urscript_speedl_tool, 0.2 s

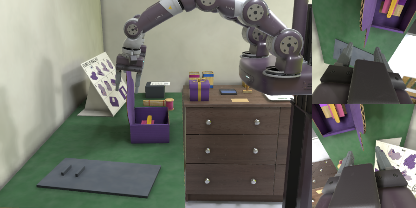R -115 319 1589, -16 99 -4, -99 -16 2, 62. L -117 320 1266, -15 99 6, 99 15 -2, 61. Base. Camera 561, -1 29 96, 100 2 0

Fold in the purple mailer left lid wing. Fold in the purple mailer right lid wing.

speedl(in_tool([0.004, -0.023, 0.107, 0.05, 0.01, -0.02]), a=5) # right
rq_move(136) # right
speedl(in_tool([-0.021, 0.014, 0.107, -0.05, -0.01, 0.00]), a=5) # left
rq_move(136) # left
set_base([0.000, 0.000, 0.00])
